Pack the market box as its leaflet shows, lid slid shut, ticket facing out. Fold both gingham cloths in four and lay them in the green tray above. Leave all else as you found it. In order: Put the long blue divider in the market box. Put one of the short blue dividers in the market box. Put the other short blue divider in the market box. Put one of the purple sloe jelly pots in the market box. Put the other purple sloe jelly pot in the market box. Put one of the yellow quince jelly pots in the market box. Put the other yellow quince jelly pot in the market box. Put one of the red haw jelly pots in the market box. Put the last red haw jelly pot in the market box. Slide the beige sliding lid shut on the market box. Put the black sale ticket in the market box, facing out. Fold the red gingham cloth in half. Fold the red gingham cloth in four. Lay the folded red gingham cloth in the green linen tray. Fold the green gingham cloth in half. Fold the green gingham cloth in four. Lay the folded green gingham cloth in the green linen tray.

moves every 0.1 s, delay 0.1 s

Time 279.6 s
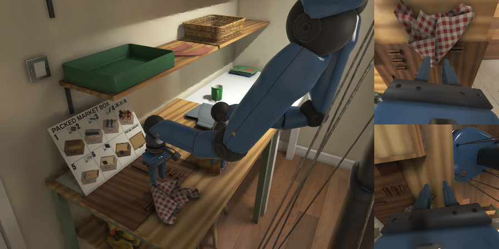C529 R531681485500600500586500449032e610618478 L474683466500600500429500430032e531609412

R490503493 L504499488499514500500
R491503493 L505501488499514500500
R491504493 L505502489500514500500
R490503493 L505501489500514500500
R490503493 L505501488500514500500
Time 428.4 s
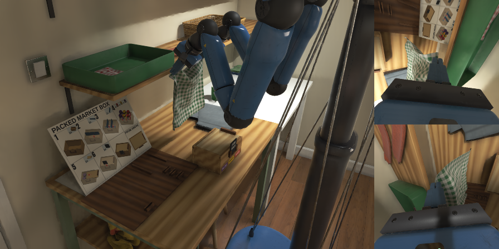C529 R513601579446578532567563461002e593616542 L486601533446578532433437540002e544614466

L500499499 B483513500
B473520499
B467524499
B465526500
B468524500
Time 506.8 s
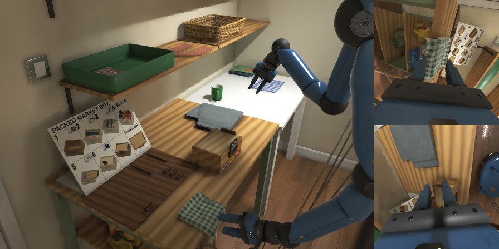C529 R578636572465591520579540454030e637617500 L531703432419535548470406517047e612614385

L498488501491500485500
L497487503490500485503
L494486503490500485500
L493486506491500485500
L492487506492499485500
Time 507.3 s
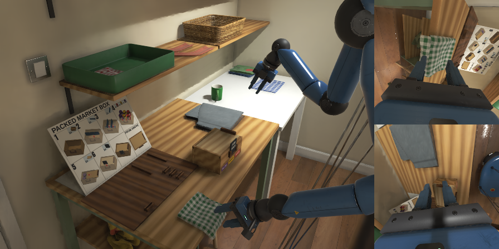C529 R578636572465591520579540454030e637617500 L530696433433563539446423532050e622609378

L492489505493497485500
L493492505496494485500
L493495506498491486500
L493498506499489487500
L493499505500487487500
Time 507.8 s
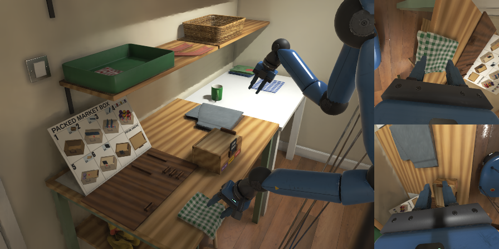C529 R578636572465591520579540454030e637617500 L525691437450582527423444531050e617611380

L493499505500487487500
L493499506500488487500
L494499506500488487500
L494499506500487488500
L494499506500486489500
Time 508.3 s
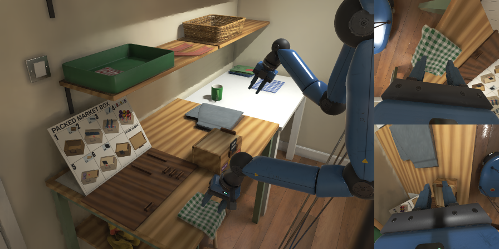C529 R578636572465591520579540454030e637617500 L522691440467593518407465509050e607615386

L494500505500486490500
L495502504500485491500
L495503504500484493500
L496504504500484494500
L496504504499483494500
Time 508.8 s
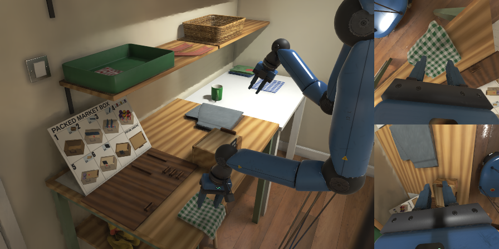C529 R578636572465591520579540454030e637617500 L519692442479597510404481481050e597617393

L496504504499483494500
L496504504499484494500
L496504504499484494500
L496503505500483494500
L497503505500483494500
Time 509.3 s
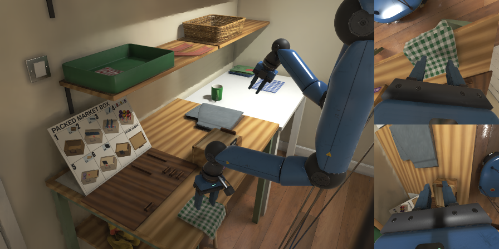C529 R578636572465591520579540454030e637617500 L516694445488599503413491451050e589618398

L496503504499483494500
L496503504499484494500
L497503504500486495500
L498503503500489496500
L498501502500493498500
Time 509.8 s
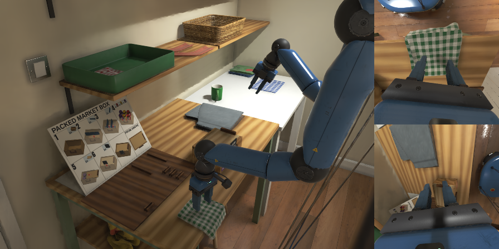C529 R578636572465591520579540454030e637617500 L514696447498600500431499427050e581617404

L500500501500497499500
hold
hold
L500502500500498500500
L500505500500496500500
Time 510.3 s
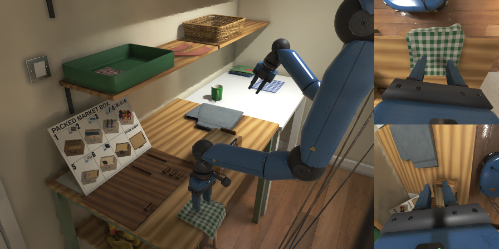C529 R578636572465591520579540454030e637617500 L514696447500600500435500424050e579617405

L500508500500495500500
L501510500500493500500
L502511500500492500500
L501511501500492500500
L501509501500494500500
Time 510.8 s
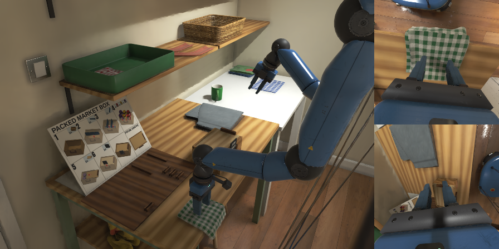C529 R578636572465591520579540454030e637617500 L515702447500600500445500416050e578617405

L500507500500497500500
L500506500
L500505500
L500504500
L500503500
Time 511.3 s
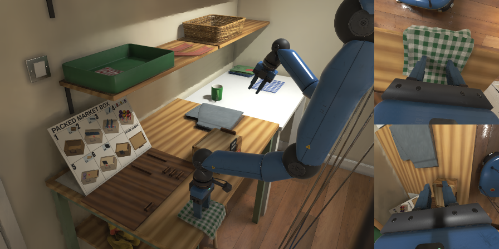C529 R578636572465591520579540454030e637617500 L515705448500600500449500414050e576617407

L499502500
L498501501
L497501502500501500500
L494501503500502500500
L492501504500502500500
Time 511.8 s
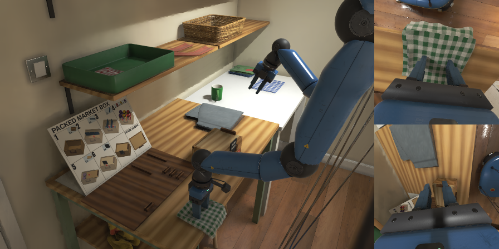C529 R578636572465591520579540454030e637617500 L514706448500600500448500415050e575616407

L492501505500502500500
L492501504500503500500
L492501504500504500500
L493501504500506500500
L494501503500508500500
